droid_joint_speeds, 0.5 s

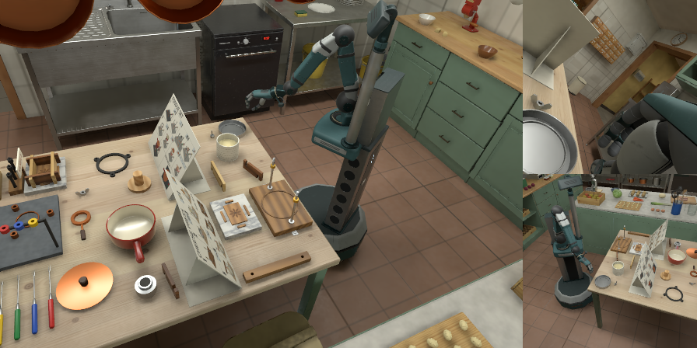R joints -27 10 142 -35 0, 488 239 129, 39 20 -90, 80 42 44, 16, tips 15 31 124, 22 62 125, 4 62 125. Torso joints 551. Base. Camera -433 1636 1201, 37 -64 -68, -82 -57 8

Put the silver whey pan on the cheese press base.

[-0.18, 0.00, -0.03, 0.03, 0.00, 0.83, 0.000, 0.000, 0.000, 0.000, 0.000, 0.000, 0.000, 0.000, 0.000, 0.000, 0.000, 0.000, 0.000]
